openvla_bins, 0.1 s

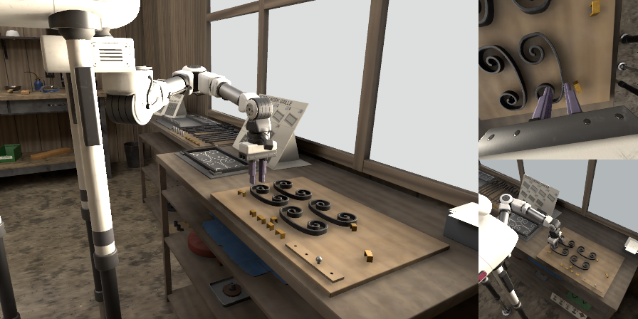R 57 63 1090, -1 96 27, -86 13 -50, 24. Base. Camera 434, 1 -96 -28

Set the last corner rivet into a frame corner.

133 133 111 129 128 129 55 128 128 128
